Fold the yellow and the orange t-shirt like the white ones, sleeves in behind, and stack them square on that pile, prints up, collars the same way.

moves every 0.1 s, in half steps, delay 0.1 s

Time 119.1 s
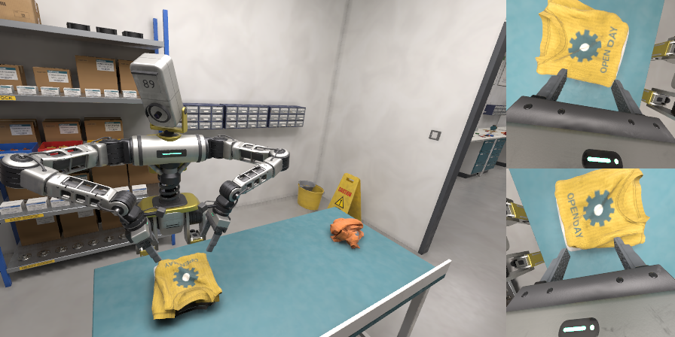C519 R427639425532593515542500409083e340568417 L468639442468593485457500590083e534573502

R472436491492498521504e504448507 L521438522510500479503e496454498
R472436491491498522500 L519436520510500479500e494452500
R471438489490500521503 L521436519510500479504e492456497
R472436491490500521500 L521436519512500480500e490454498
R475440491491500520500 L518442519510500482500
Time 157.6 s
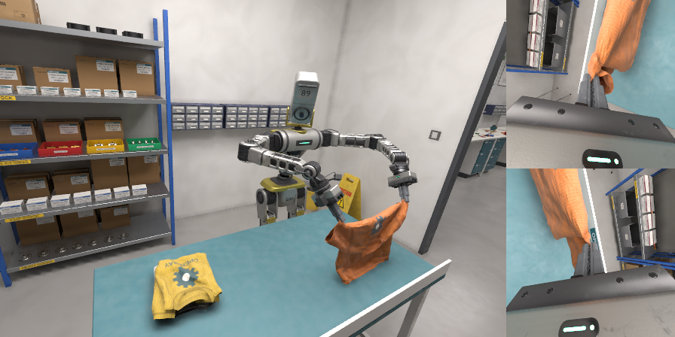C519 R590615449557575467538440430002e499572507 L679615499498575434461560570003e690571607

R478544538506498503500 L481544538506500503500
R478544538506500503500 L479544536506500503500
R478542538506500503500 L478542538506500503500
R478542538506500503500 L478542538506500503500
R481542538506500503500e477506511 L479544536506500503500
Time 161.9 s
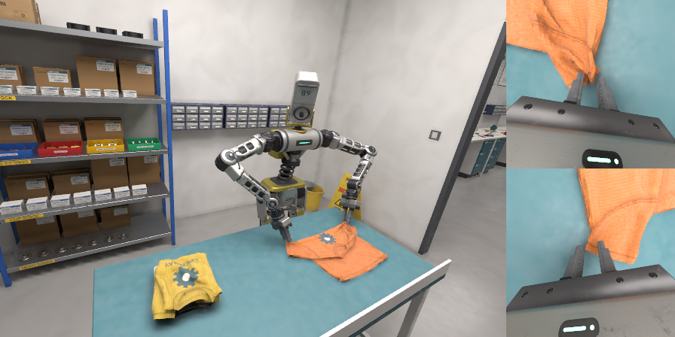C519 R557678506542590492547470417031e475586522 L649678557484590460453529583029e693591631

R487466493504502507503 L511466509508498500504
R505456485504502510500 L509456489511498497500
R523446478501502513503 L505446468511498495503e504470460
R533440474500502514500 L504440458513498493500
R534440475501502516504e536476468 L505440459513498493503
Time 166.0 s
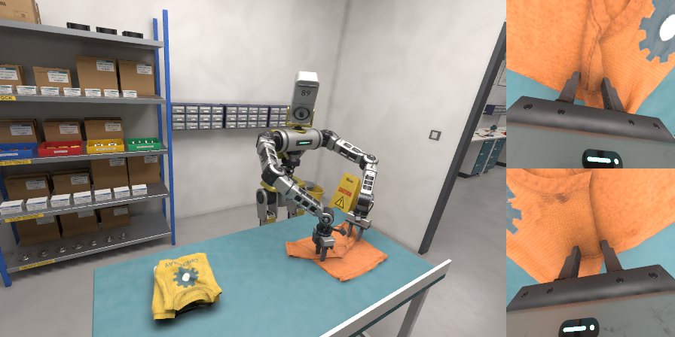C519 R592683483505600501519500402038e530595506 L644681519494600494428500570040e673596583

hold
R500500500500500500503
hold
R500500500500500500497 L500500500501500501493
hold
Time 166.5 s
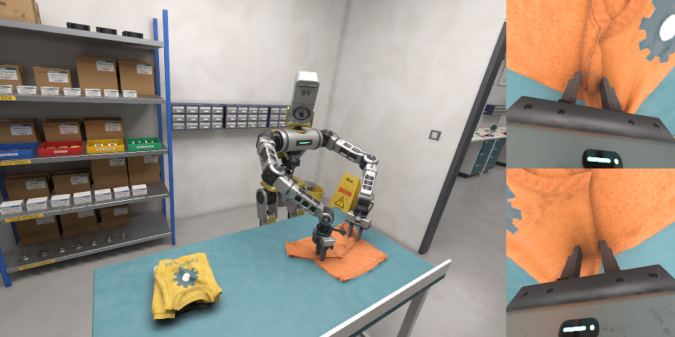C519 R592683483505600501519500402029e530595506 L644681519494600494428500569028e673596583

hold
hold
R500500500500500500495 L500500500500500500496
hold
R500500500500500500496 L500500500500500500494
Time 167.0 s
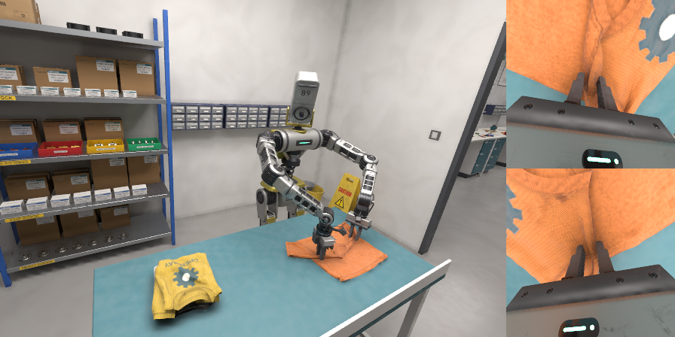C519 R592683483505600501519500402022e530595506 L644681519494600494428499570024e673596583

hold
R500500500500500500494 L500500500500500500496
hold
R500502500500500500497 L500500500500500500495
hold
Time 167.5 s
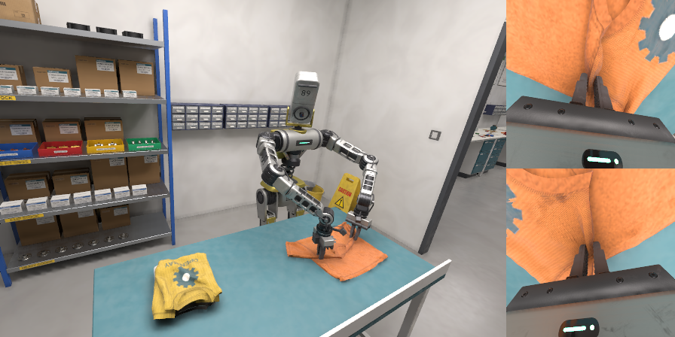C519 R592683483505600501519500402008e530595506 L644681519494600494428499570007e673596583

R500500500 L500500500500500500503
R500500500500500500497 L500500500500500500497
L500500500500500500497
R500500500500500500505
L500500500500500500504
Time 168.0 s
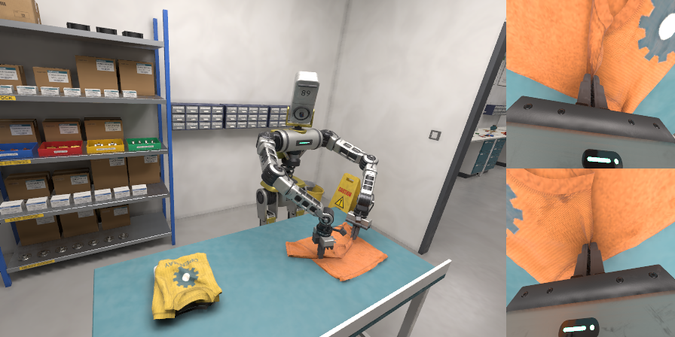C519 R592683483505600501519500402003e530595506 L644681519494600494428500570003e673596583

R500500500500500500495 L500500500500500500495
hold
hold
hold
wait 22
R496480507500498497500 L501482501e506484500
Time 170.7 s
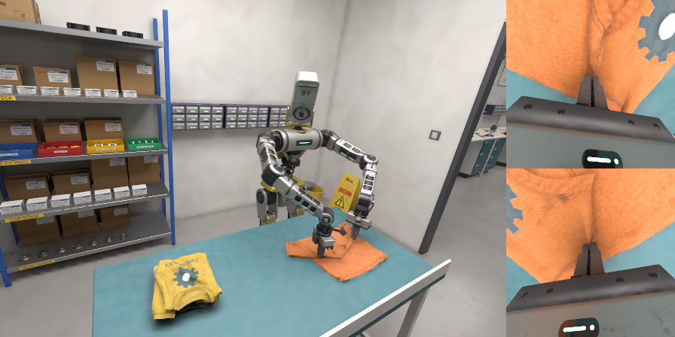C519 R592683483505600501519500402003e530595506 L644681519494600494428500570002e673596583

R491460514500494497500 L504466502500502500500e511474503
R488450517500494497500 L504458502499506499500
R490452518501494499500 L504462502500506500500
R491452517503494497500 L506460500500504500500
R490452518502494496500 L501460504500504500500
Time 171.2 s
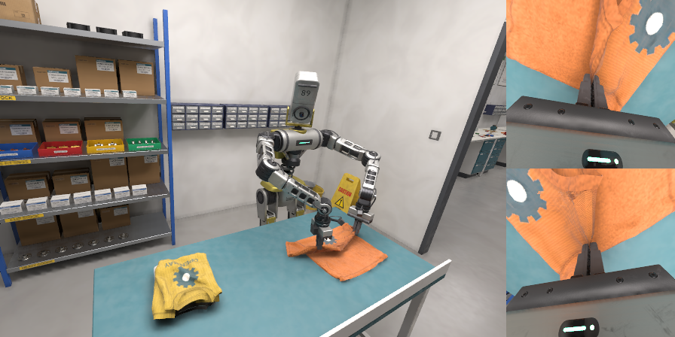C519 R590672486507600502524500403003e523589504 L645672520494600494430500572002e676591584

R484452521500492497500 L495456515499506501500
R481450526501490499500e463466499 L491452528500508503500
R480450531503490497500 L488448534500510503500
R478450532503492497500 L485448534498510504500e522470526
R478448529503492497500 L484450535497510503500e521468527
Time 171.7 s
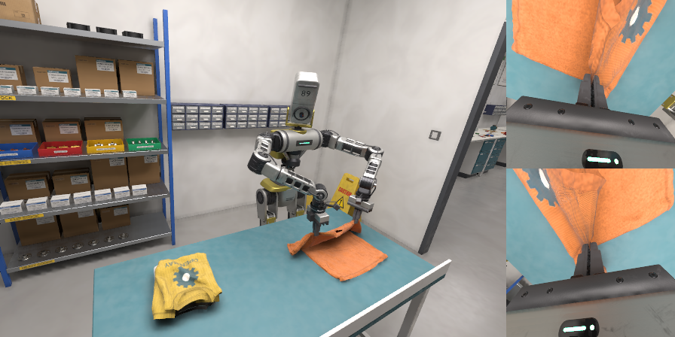C519 R584657494510599504532500405003e511580504 L643657527491599493436500577002e682583591

R478450529500490497500 L484450535499510501500e518468524
R480450531500490497500 L485450534500508503500
R478452532503490497500 L487454535500508503500
R479464534503490497500 L485464536498510504500
R477480536501492499500 L482478539498510504500
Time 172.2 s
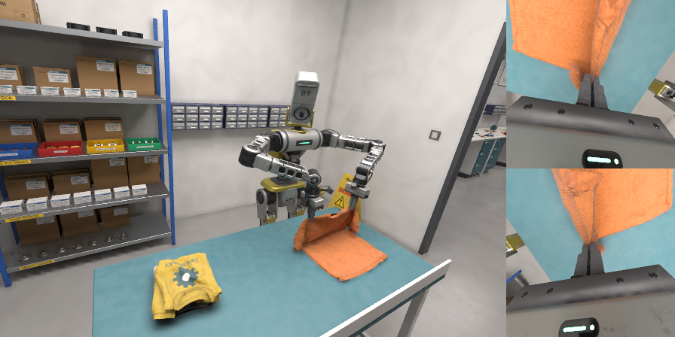C519 R579645502513599505540500408003e502575506 L639645535488599492442500582002e686577597

R477486536501492499500 L481486541500510503500
R475486538503490497500 L481486541499510501500
R475484538503490497500 L481486541499510501500
R477488539501492499500 L481488541500508503500
R478506538501492499500 L481504538500508503500
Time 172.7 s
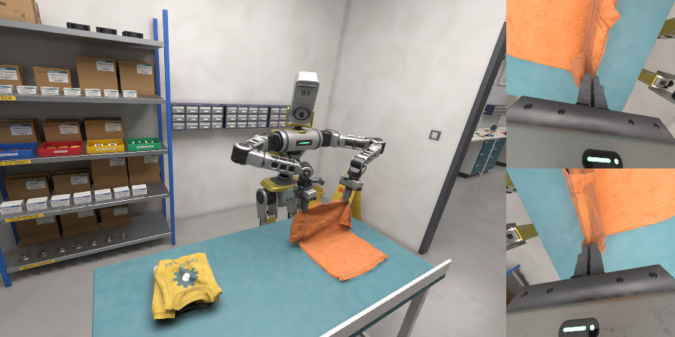C519 R572640514515599508548500412003e492574510 L633641548485598492451500587002e690575605

R481524535500492500500e484504507 L481522535500508500500
R479532534500492500500e489508505 L481532535501506499500
R481530535500492500500e489508505 L481532535500506500500
R481530535500494500500 L481532535500508500500
R481530535500494500500 L481532535500508500500e501512504
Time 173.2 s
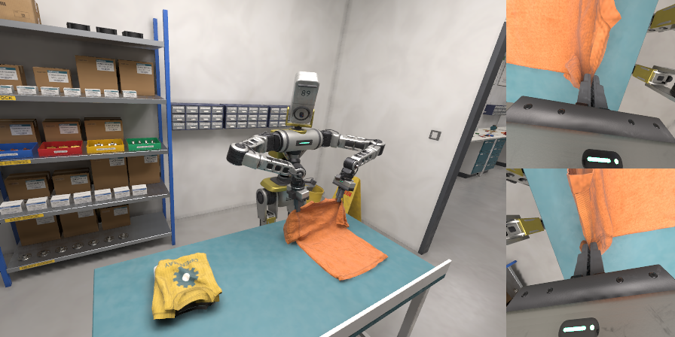C519 R566648523515599509554500416003e488576512 L628648557484598492457500590002e691579607

R479532534500492500500 L479530534500506500500e500508500
R479532534500492500500 L481530535500506500500
R481534532500494500500 L484534532499508499500
R485534528499494499500 L485536528497508500500
R487536527497492497500 L484536527497508500500
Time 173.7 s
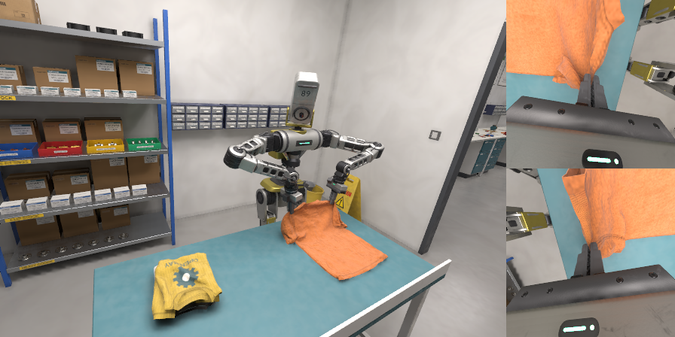C519 R562656531514598510558499419003e486580513 L623656565484598492462501593002e691582607

R484538527494492497500 L485536528496506498500
R484536527494494497500 L485536528496506498500
R485536528497494497500 L485536528496508498500
R485536528497494497500 L485536528496508498500
R484536527496492498500 L487536527494506497500
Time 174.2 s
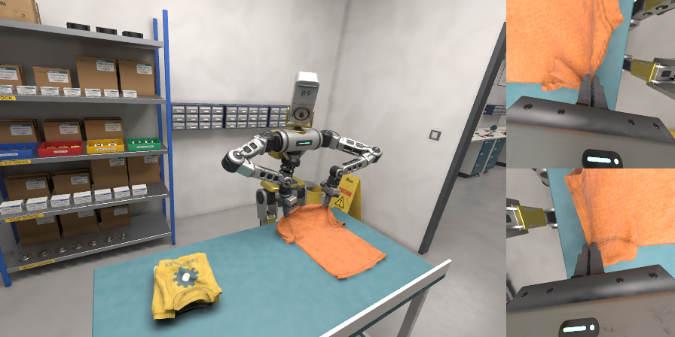C519 R557667540517598507564494423003e484587515 L619667574484598489469505595002e690591609

R485530522494494497500 L488532522493506496500
R490526518493496493500 L490526518492506497500
R490524515492496491500 L491524517492504497500
R490524515493494493500 L491524517489504497500
R491524517492494494500 L491524517489504497500
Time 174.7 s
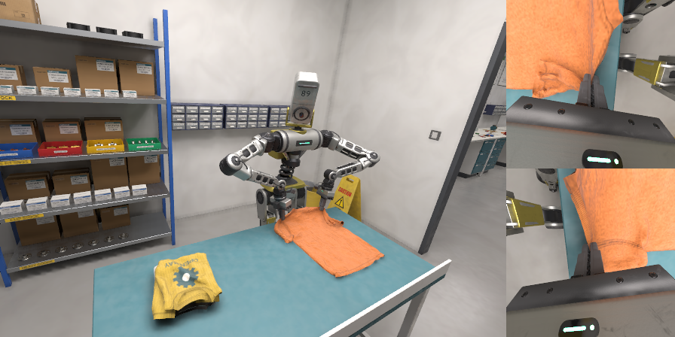C519 R554675545522597502567486427003e481591518 L616675579487597482474514595002e688599610

R493522515492496494500 L493522515492504497500
R496512510496498496500 L496512510
hold
L500500500
L500502500499500499500
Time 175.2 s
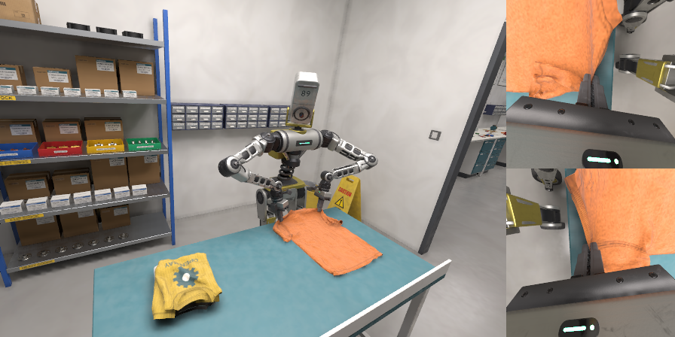C519 R553678547525597499568481429003e481594519 L615678581488597478476518595002e687602612

hold
L500500500
hold
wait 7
R499508501499500499500 L500506503
R497514503 L500514506497500500500
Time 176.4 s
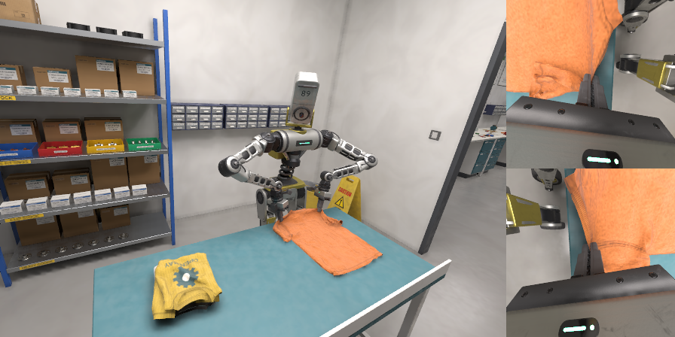C519 R553678547525597499568481429003e480594519 L614678581488597478476519595002e687603612

R496516504499500499500 L500516506
R496516504499500499510 L498514504497500500510
R497510503499500499507 L498510504500500500507
R497504503 L498506504
R496502504501500501497e504494496 L497502506501500501497
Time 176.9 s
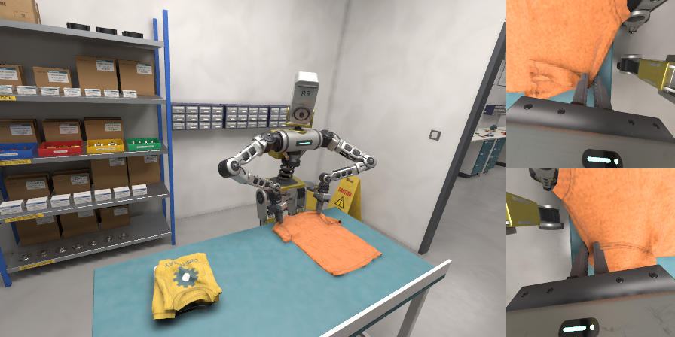C519 R552682548527596498568479429009e480596520 L614682582488596476476520595009e687605613

R494500508504500502500 L496500510503500503500
R493500510506498503506 L497500511506502503506
R491500511506498503500 L495500513506502503500
R491498511506500503500 L495498513504500504500
R491498511506500503500 L495498513504500504500
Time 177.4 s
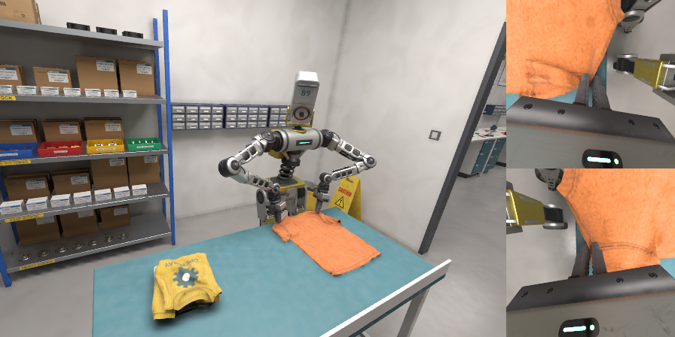C519 R550682550525597502569484429008e480594520 L613682585485597480476516596008e687604614

R493500510506500503500 L495500513506500503500
R491498508507500502506 L495498513507500504506
R487490504511502503500e480488511 L501490513508498509500
R483480502515506505506e474478514 L508480514511496512506e517466515
R483476500518506505500 L510476516512494513500
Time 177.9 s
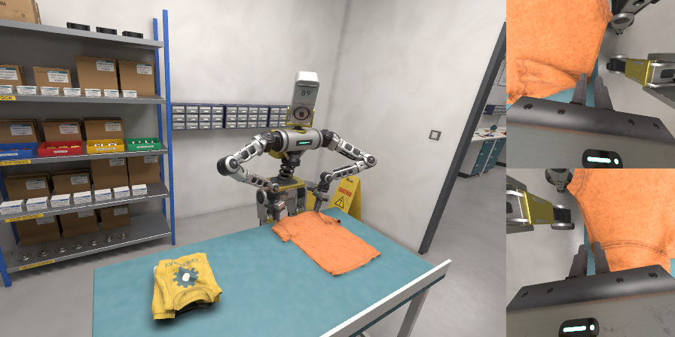C519 R548681552522597508569490428014e478593521 L613681588481597485475510596014e688603616

R485476495517506503505 L514476512514492512505
R489470474511508503500 L527470496510492507500
R495462455504508504505 L541460480507492502505
R498458443503508506500 L549458473506492500500
R497458442503510506505 L550460471504492499505
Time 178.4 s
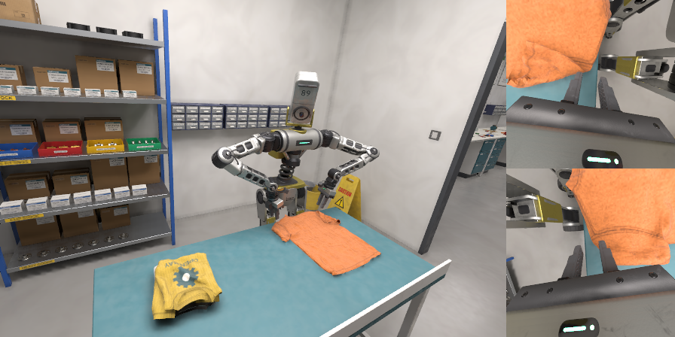C519 R544671545519596518563502422030e470583526 L620671588474596493467498594030e693588624

R497460442503510506500 L550460471506492497500
R498462443500508506500 L549460470506490497500
R503468448497508506500 L543466467502490496500
R508474453494510503504 L536474468500492494503
R512478455494510503500 L532478467500492492500
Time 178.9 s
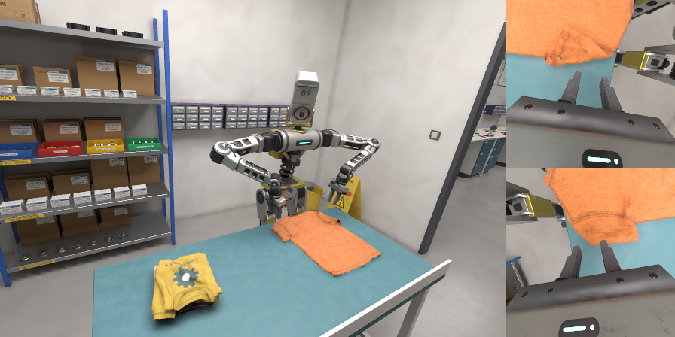C519 R544662531516597517557505418035e469580527 L632662580476597494460496591035e695581628

R512478455493508504500 L532478464499490493500
R512478455491508503500 L533478465499490493500
R512480458493508501500 L530480468499492493500
R509488475496506501500 L516488482499496496500e500486489
R502496490 L506496494499498499503e500490494
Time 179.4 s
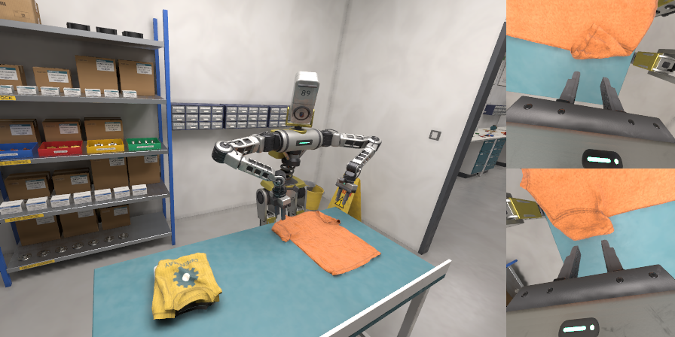C519 R547656519515598509549501413039e471579524 L641656571483598492452499588038e695577627

L500500500e499498499
Le500502500
hold
hold
R522500515498512504500 L507502482497488500500
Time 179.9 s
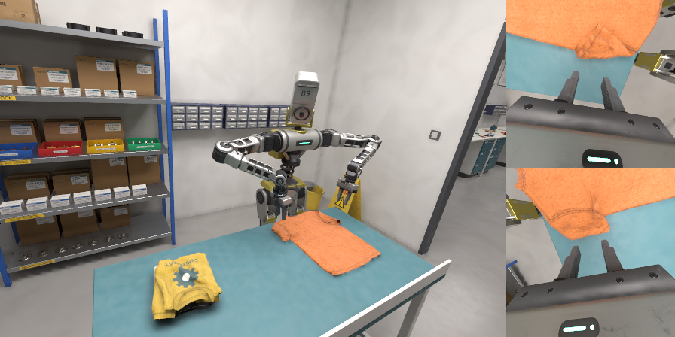C519 R548655518515599508548500412039e471579524 L642655570484598491451500587041e695576626

R543500528498522507500 L514504462493474501500
R550500532498526510500 L517506454491468503500
R547500532498528510500 L514506454491468503500
R547500532497528508500 L514506454491470503500
R549500534498528507500 L515506455491470503500
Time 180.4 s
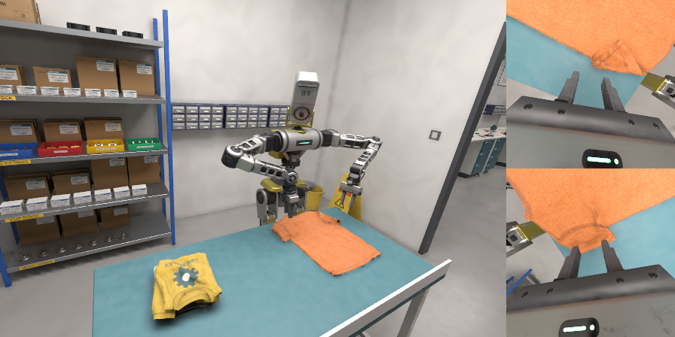C519 R560655526508600503526501404039e487581513 L645657559486597480429504571041e694578623

R549500534500528508500e581504464 L515504455491468503500
R547500532498528510500 L517504454491468503500
R547500532497528508500 L517506454492470500500
R549502534498528507500 L515506455492470500500
R552504536498530504500 L512504455491468503500
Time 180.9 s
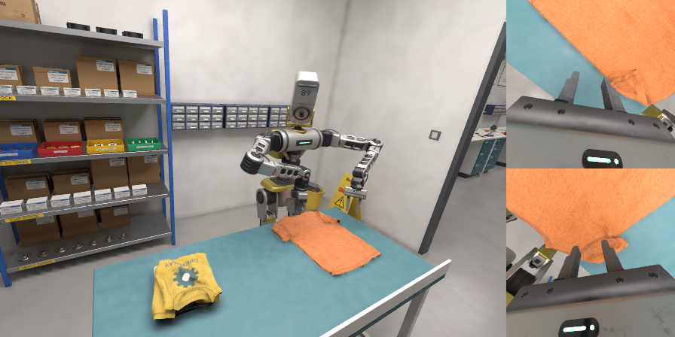C519 R573655536501600500500500400039e510583505 L650658546492595470412508546041e693581618

R554508539500534503500 L515504455491468503497
R557510542500534500500 L515504455491470503500e495506477
R557510542501534499500 L515506455491470503500e493508476
R554510542501534499500 L514504454491470503500e492510474
R554510542500534500500 L515506455491468503500e491512473
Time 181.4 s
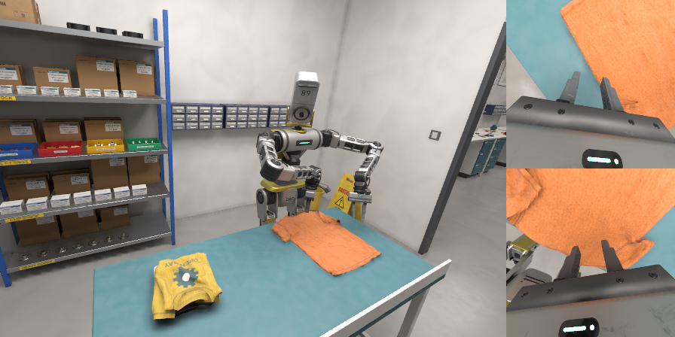C519 R589658547500600500469500405039e531590505 L654659534500592461402507518038e692583611

R556510544500534500500 L515506455490468501500
R557510542499534499500 L515506455490470501500
R556510541499534499500e565520524 L515504455491470503500
R556510541501534499500e563516528 L515504455491470503500
R556510541501534499500 L515504455493468501500
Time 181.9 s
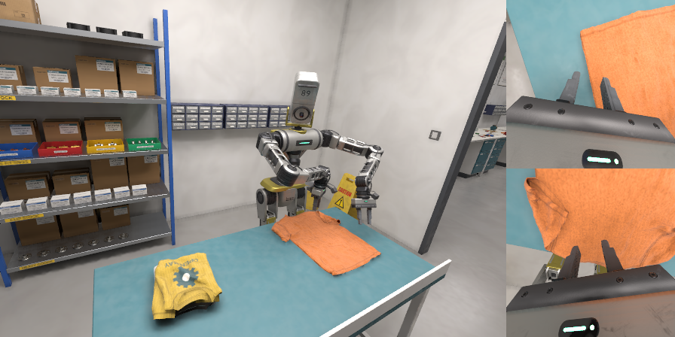C519 R604661559500600500440500420039e550596511 L658661521510589455401505488038e688588603

R554510542500534500500 L515504455493468501500
R556508544500534500500 L515506455491470503500
R557508542499534499500 L515504455491470503500
R554510542499534499500 L515506455491470503500
R551510539501532499500 L514504456490472501500
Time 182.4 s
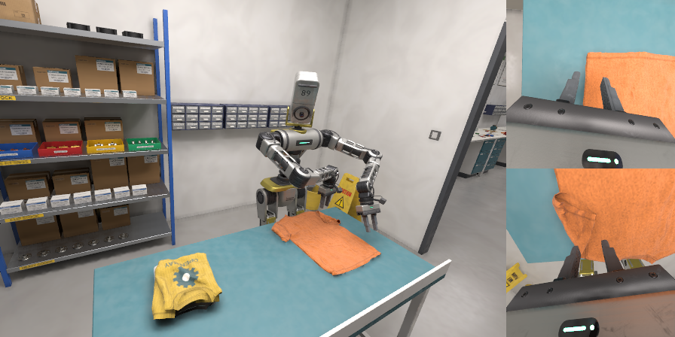C519 R618663569500600500419499441039e563601520 L662662510521586454408502461038e684591596

R532506525501520499500 L508504476494482500500
hold
L500498500
hold
hold
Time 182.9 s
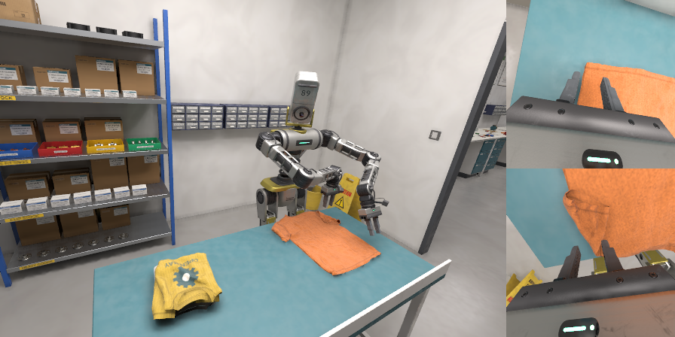C519 R624664573500600500412500452039e569604526 L663663505526585453413500451038e681594592

hold
R501516501 L503518486
R500534503 L509536472500500500497e481512477
R500540503e501512507 L509544469
R498540504 L509540469
R500540506 L508540470
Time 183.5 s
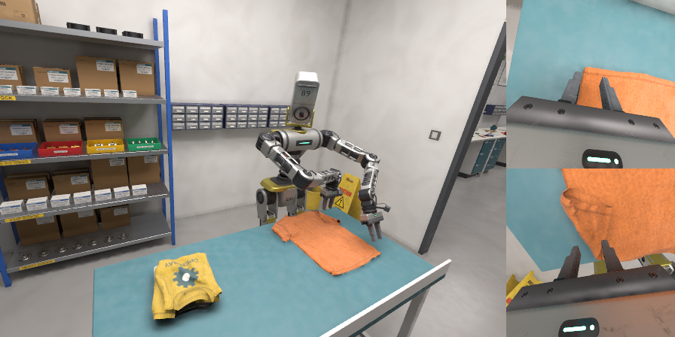C519 R624671574500600500413500452039e569607528 L665670500526585454413500452035e676598587

R500540506 L508540470
R500542503 L505544482
R500542500 L502544496
R500532500 L500530500
R500518500 L500516500
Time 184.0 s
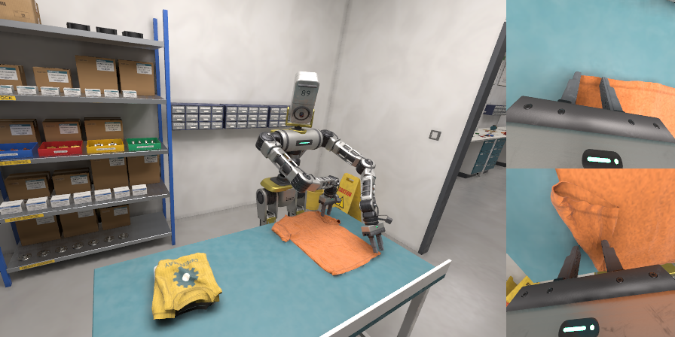C519 R624681575500600500413500452039e569611530 L666681495526585454413500452035e670603583

R500510500 L500510500500500500497
R500508500 L500510500
R497506500 L499506499
R494504497500500500496 L496506498500500500496
R493504496 L493506498
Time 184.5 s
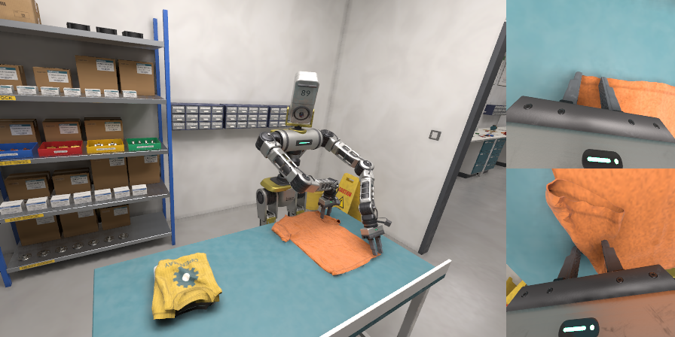C519 R624684575500600500413500451039e568613531 L666683495526585453413500452032e669605583

R494504497500500500492 L494506500501500501495
R493506496 L493506498
R494506494500500500497 L496504498501500499495
R493504496 L496504498
R493504496501500501494 L496506498501500501495
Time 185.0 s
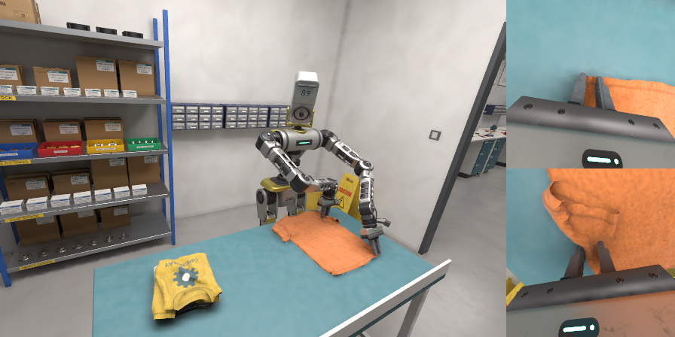C519 R622684574500600500413500451024e567613530 L665683494526584453412500452018e668605582

R492506494 L493506498501500501500
R494506494500500500495 L493506498500500500496
R493504496 L493506498
R493504496500500500496 L494506500501500501497
R493506496
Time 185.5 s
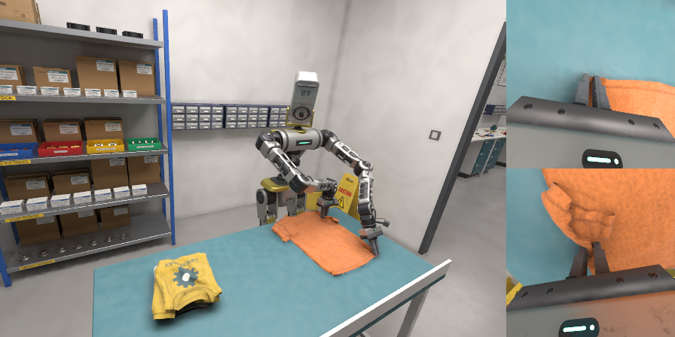C519 R621684573500600500413500451009e566613529 L663683493526584453412500452004e667605581

R494506494 L497506500503500500503
hold
hold
hold
R497504497500502500497
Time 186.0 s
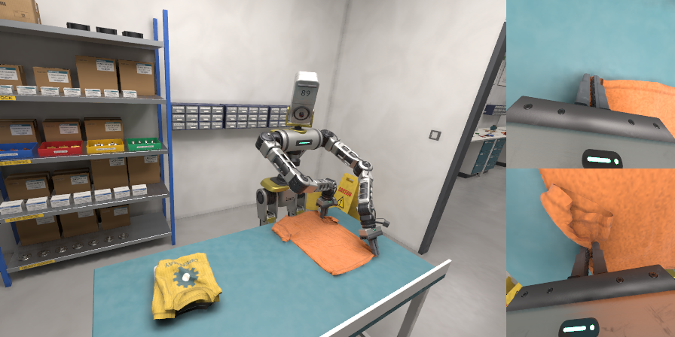C519 R620684573500600500413501451009e565613528 L663683493526585454412500452005e666605581

hold
hold
R499506499500500503503
hold
R497504497500500500497
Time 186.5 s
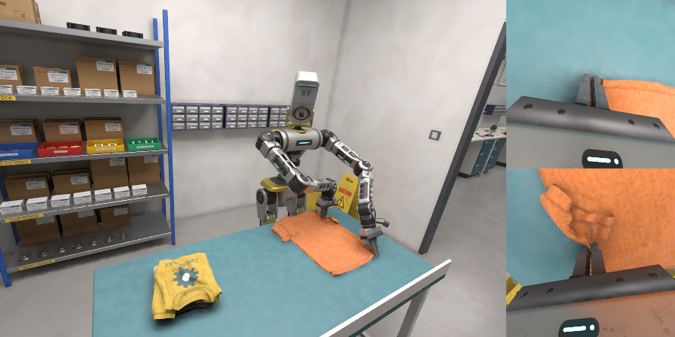C519 R620684573500600500413500451006e566613528 L663683493526585454412500452005e666605581

hold
R499506499500500500504
R499506499499500501503
hold
hold
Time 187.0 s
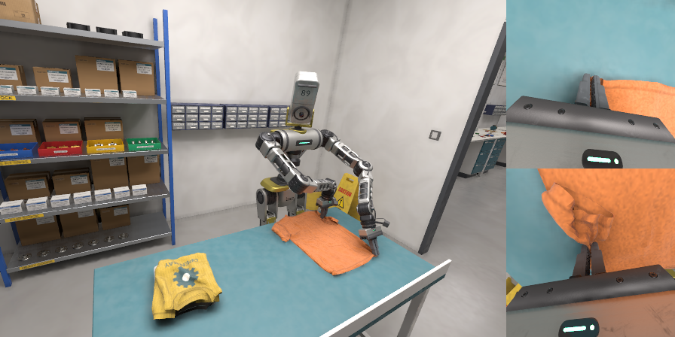C519 R620684573500600500413500451006e566613528 L663683493526585454412500452005e666605581

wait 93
R496494496504500496500 L497496500500500497500
R493484496507500490500e479490476 L493486498503500494500
R492476494507500487500 L492480494503500492495
R489474494506500489500 L490476493503500492500e493482487
R487476493506500489500 L489478494503500492500e490482484
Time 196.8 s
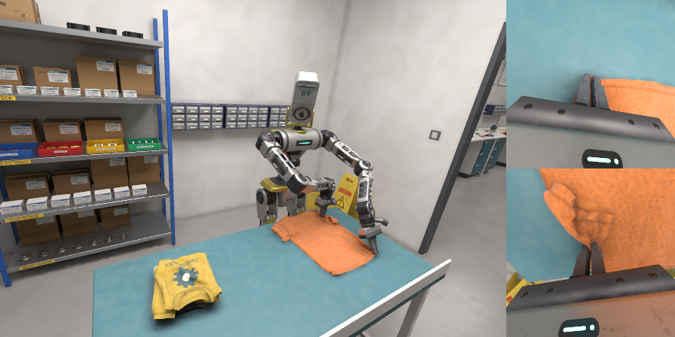C519 R619681572506600504413507451005e562611524 L662681492529584455413504452003e666604580

R487478493506500489500 L486480494503500492500
R486480491506500489500 L486484491503500492500
R485482493507500487500 L485484490503500492500
R483484491507500487500 L483486491503500492500
R482486490506500489500 L482488490502500493500
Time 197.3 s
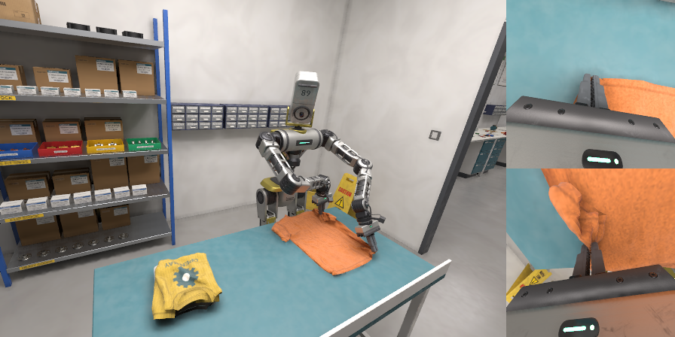C519 R614674570518598510415521452005e550609516 L658675490536583457413513452003e661601575

R482488490507500490500 L482492490502500493500
R482492490507500490500 L482494490503500492500
R482496490506500489500 L482496490503500492500
R482498490506500489500 L480498488503500492500
R482500490507500487500 L482504490503500492500
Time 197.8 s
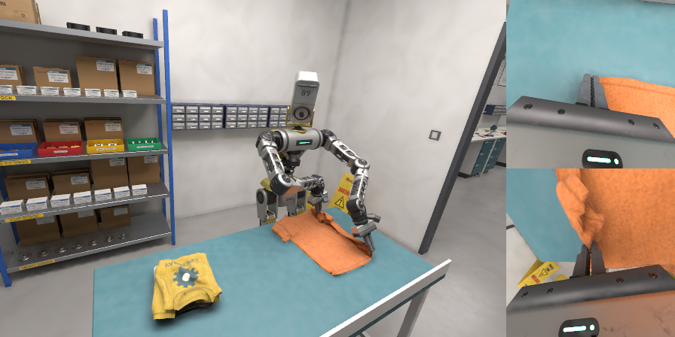C519 R609672567529594516417533454005e537609513 L653673487542581459414521453003e654601570

R480504491507500487500 L483506488503500492500
R480508491506500489500 L485508490503500492500
R483510491506500489500 L483510491503502492500
R486512491506500489500 L485514493503502492500
R487514493506500489500 L487514493503500492500
